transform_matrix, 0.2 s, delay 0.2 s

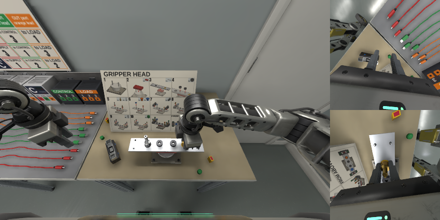R 311 -81 937, 0 0 -100, -99 -13 0, 21. L 301 350 990, 0 0 -100, 84 54 0, 34. Base. Head 0 49. Camera 118 0 1360, 66 0 -75, 0 -100 0
right matrix: 0.127 -0.992 -0.003 0.311 -0.992 -0.127 -0.001 -0.081 0.001 0.003 -1.000 0.937; gripper: 0.021
left matrix: -0.543 0.840 0.005 0.301 0.840 0.543 -0.003 0.350 -0.005 0.002 -1.000 0.990; gripper: 0.034
base: 0.000 0.000 0.000
head: 0.000 0.851

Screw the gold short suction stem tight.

right matrix: 0.118 -0.993 -0.002 0.311 -0.993 -0.118 -0.001 -0.081 0.000 0.002 -1.000 0.937; gripper: 0.036
left matrix: -0.543 0.840 0.005 0.301 0.840 0.543 -0.002 0.350 -0.005 0.003 -1.000 0.990
head: 0.000 0.850
